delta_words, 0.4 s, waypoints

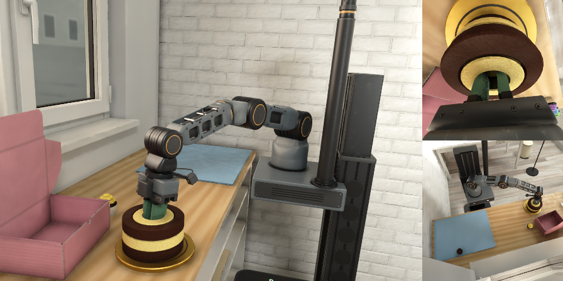R -122 382 766, -10 99 -11, 74 0 -67, 18. Base. Camera 475, 1 23 97, 100 -5 0

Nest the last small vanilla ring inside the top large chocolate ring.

R down 1 close 9 B500500500
